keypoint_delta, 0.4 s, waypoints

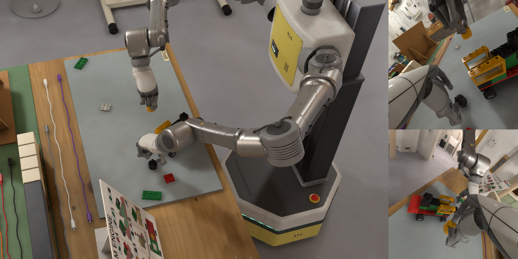R -98 1377 1282, -1 100 1, 29 1 -96, 6, tips 17 35 123, 18 66 124, 7 49 68, -11 46 61. L -84 1461 1110, 0 100 0, 83 0 -56, 22, tips 15 -24 123, 17 -78 124, 7 -47 80, -11 -44 71. Base. Camera 1518, 3 76 65, 100 -4 0

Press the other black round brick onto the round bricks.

R580495455497500489508500508t501508498i501492496m500500500r500500500 L500500500497500502504500497t500500500m500500500r500500499 B500500500
